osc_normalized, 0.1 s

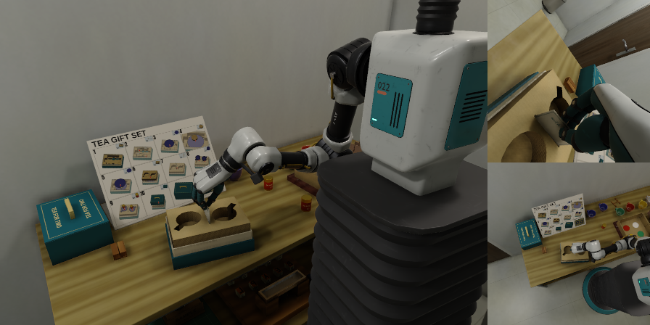R 351 -349 145, 7 -35 -93, 100 7 4, 0, tips 15 41 124, 23 54 125, 7 52 125, -10 43 56, -22 42 51. Base. Camera 575 460 673, -35 -83 -43, -91 41 -3

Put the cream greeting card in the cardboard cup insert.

[0.000, -0.007, -0.020, 0.034, 0.001, 0.000, 1.00, 0.000, 0.000, 0.000, 0.000, 0.000, 0.000, 0.000, 0.000, 0.000, 0.000, 0.000, 0.000, 0.000, 0.000, 0.000, 0.000, 0.000, 0.000]
